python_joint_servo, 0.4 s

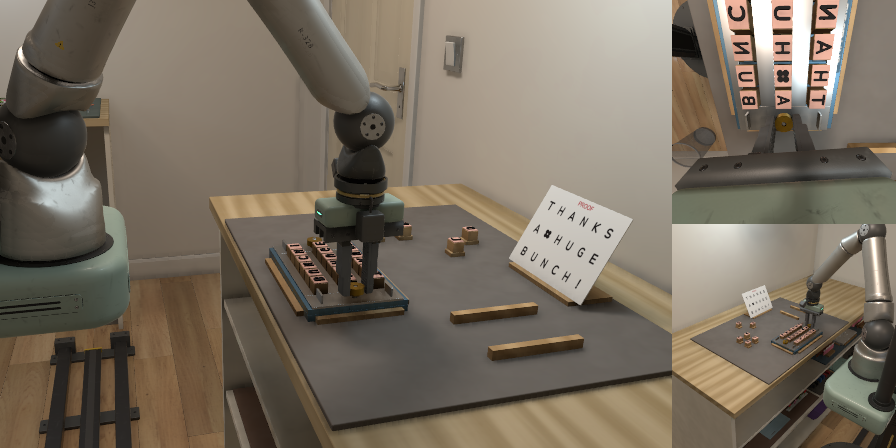R joints 50 31 30 120 -25 36 -96, 434 -181 48, 0 0 -100, 100 7 0, 23. Torso joints 521. Base. Camera 138 -979 411, 30 90 -31, 95 -31 3
arm.servo_j([0.871, 0.533, 0.526, 2.090, -0.442, 0.634, -1.684])
arm.gripper.move(0.023)
torso.move(0.521)
base.move(0.000, 0.000, 0.000)

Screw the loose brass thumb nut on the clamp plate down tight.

arm.servo_j([0.709, 0.496, 0.329, 2.091, -0.268, 0.597, -1.056])
arm.gripper.move(0.016)
